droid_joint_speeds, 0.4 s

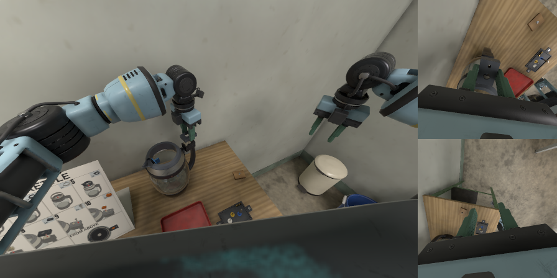R joints 95 74 -77 106 -89 100 -103, 398 -431 300, -1 -1 -100, -71 -71 1, 46. L joints 94 10 -82 74 84 -96 9, 502 20 254, -1 0 -100, -81 -58 0, 36. Torso joints 514. Base. Camera 96 -10 641, 69 -8 -72, -12 -99 0

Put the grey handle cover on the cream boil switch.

[0.00, 0.00, 0.00, 0.00, 0.00, 0.00, 0.00, 0.58, -0.03, -0.01, -0.01, -0.02, -0.02, 0.02, -0.01, 1.00, 0.000, 0.000, 0.000, 0.000]
